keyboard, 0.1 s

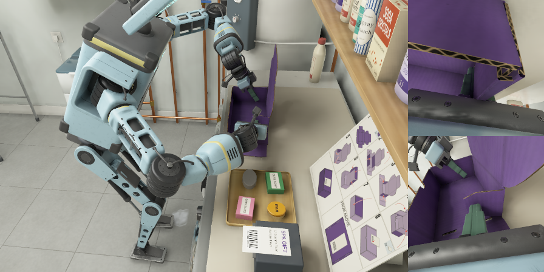R 178 727 1018, 30 33 89, 95 -3 -31, 0. L 211 744 1239, 54 84 -7, 14 -1 99, 9. Base. Camera 1631, -2 61 79, 100 3 0

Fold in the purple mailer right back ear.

R> a10 r3 s18 k3 q2 l4 L> x4
